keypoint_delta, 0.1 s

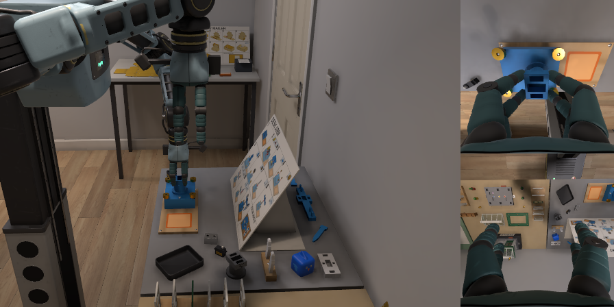R -67 280 715, 0 100 0, -7 0 100, 112, tips 19 -66 131, 19 66 131, -19 66 131, -19 -66 131. L -154 674 1215, 0 100 1, 6 1 -100, 30, tips 18 22 130, 19 -24 131, -19 -23 131, -19 22 130. Base. Camera 1572, 1 43 90, 100 -2 0

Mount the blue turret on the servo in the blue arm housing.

Rt500500500i500500500m500500500r500500500 L500505500499500514501500485t500480492i500531486m500532485r500470486 B500500500
